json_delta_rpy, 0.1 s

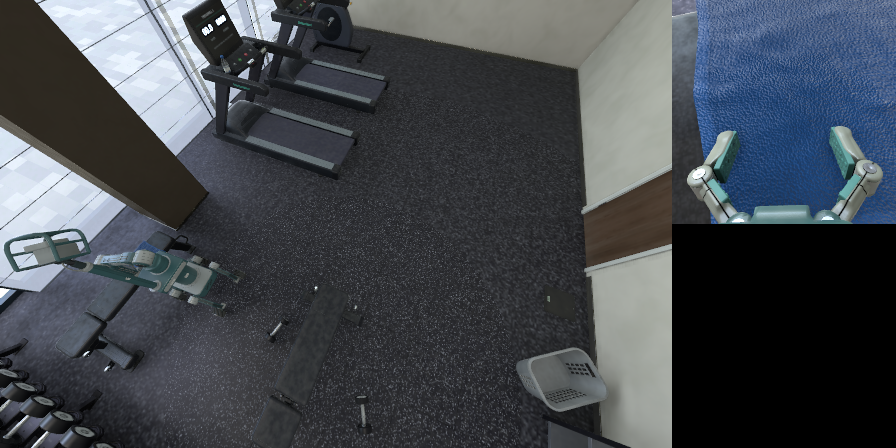R 528 84 461, 73 -23 -65, -29 -96 1, 70. Base. Camera -1556 23 2624, 16 -42 -89, -95 -33 -2

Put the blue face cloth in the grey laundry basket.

{"arm": {"position": {"x": 0.5, "y": 0.4, "z": -2.5}}}
